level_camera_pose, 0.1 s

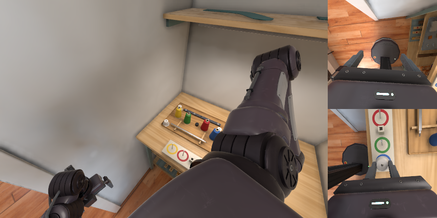R 287 634 206, -31 93 21, 56 0 83, 34. L -277 604 88, 0 100 0, 73 0 68, 110. Base. Head -43 45. Camera 1585, 0 71 70, 100 0 0
R572658302469593521556500583034 L431651272500600500573500568110 B500500500 E500500

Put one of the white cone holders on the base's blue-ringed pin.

R572660302469593521556500583024 E501500
